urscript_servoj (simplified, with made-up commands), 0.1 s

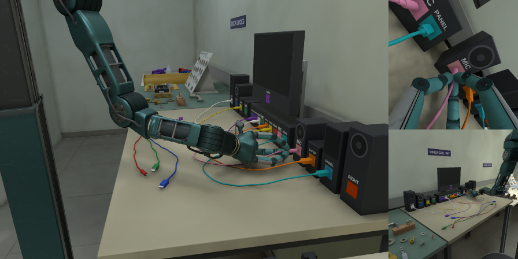R joints 50 19 67 63 -73 -14, 565 -313 893, 95 -27 -17, -16 -86 49, 2, tips 0 -10 153, 9 5 153, -7 4 152. Torso joints 696. Base. Camera 42 -922 1210, 36 88 -30, 92 -38 -3
servoj([0.8803, 0.3333, 1.1618, 1.1068, -1.2694, -0.2363])
rq_move(252)
set_thumb([0.000, -0.010, 0.153])
set_index([0.009, 0.005, 0.153])
set_middle([-0.007, 0.004, 0.152])
set_torso([0.696])
set_base([0.000, 0.000, 0.0000])

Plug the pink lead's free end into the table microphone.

servoj([0.8680, 0.3569, 1.1250, 1.1077, -1.2525, -0.2422])
rq_move(254)
set_thumb([0.000, -0.007, 0.152])
set_index([0.001, 0.001, 0.150])
set_middle([-0.003, 0.002, 0.150])
set_base([0.000, 0.000, -0.0001])
